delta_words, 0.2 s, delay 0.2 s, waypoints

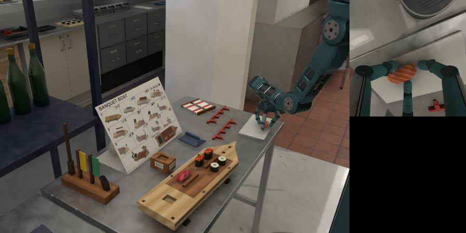R 476 800 1466, 3 100 7, -100 4 -9, 47, tips 0 -32 152, 27 16 152, -27 16 152. Base. Camera 831, 1 46 89, 100 -2 0

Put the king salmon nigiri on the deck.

R down 2 ccw 1 close 8t500505500i496498500m504498500 B499500500
